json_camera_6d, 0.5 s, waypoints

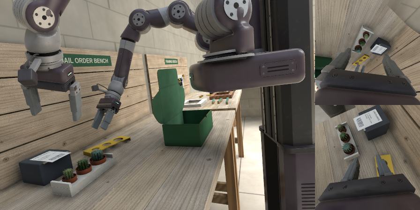R -238 86 829, -29 87 -39, -79 2 62, 49. L -251 16 500, -9 85 52, -99 -13 4, 94. Base. Camera 301, -13 -98 -15
{"right": {"position": [-0.238, 0.086, 0.829], "rotation": [-0.544, -0.489, -0.682, -0.787, 0.016, 0.617], "gripper": 0.049}, "left": {"position": [-0.251, 0.016, 0.500], "rotation": [-0.099, 0.513, -0.853, -0.991, -0.131, 0.036], "gripper": 0.094}, "base": [0.000, 0.000, 0.000]}

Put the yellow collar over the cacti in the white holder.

{"right": {"position": [-0.215, 0.090, 0.956], "rotation": [-0.561, -0.474, -0.679, -0.774, 0.010, 0.633], "gripper": 0.049}, "left": {"position": [-0.251, 0.016, 0.501], "rotation": [-0.099, 0.510, -0.854, -0.991, -0.132, 0.036], "gripper": 0.094}, "base": [0.000, 0.000, 0.000]}
